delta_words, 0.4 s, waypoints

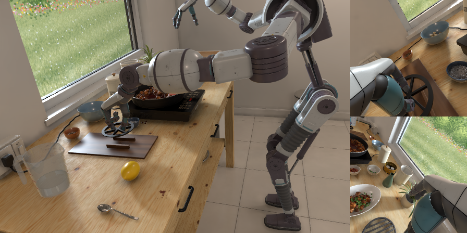R 55 247 1961, 0 100 0, -96 1 -29, 119, tips 21 -14 152, 30 130 154, 6 130 155. L -277 493 987, 0 100 0, 97 0 -25, 7, tips 21 -43 152, 22 -86 154, 9 -54 80. Base. Camera 1461, -4 43 90, 100 10 0

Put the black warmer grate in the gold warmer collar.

R right 0t500500500i500500500m500500500 L up 3 close 7t502479493i503521495m500500499 B500500500
